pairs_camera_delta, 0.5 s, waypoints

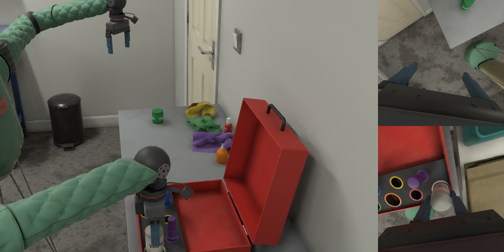R -89 277 1099, -1 90 44, 17 44 -88, 45. L -317 -355 1935, -1 90 45, -50 38 -78, 110. Base. Camera 831, 1 -90 -45

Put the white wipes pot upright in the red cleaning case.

R: position x=+0 y=+18 z=+8 rotation rx=+0.1 ry=+0.0 rz=-0.1 grip=-5 | L: rotation rx=-0.1 ry=+0.0 rz=+0.0 | base forward=+0 left=+0 turn_left=+0.0
